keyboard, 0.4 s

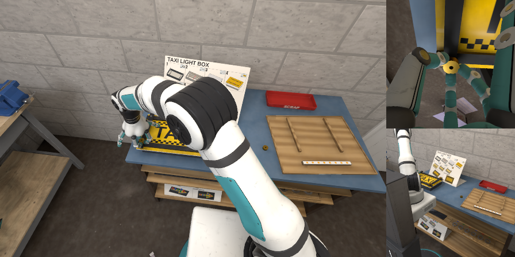R -230 702 461, 0 100 0, 54 0 -84, 21, tips 0 -18 146, 100 -32 140, 11 15 146, -10 15 146, -90 -29 145. Base. Head 8 53. Camera 796, 0 80 60, 100 0 0

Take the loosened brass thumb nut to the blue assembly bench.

> r4 x14 thumb 0 -5 2 index -5 1 2 middle 0 4 1 ring -1 4 2 little 1 0 0
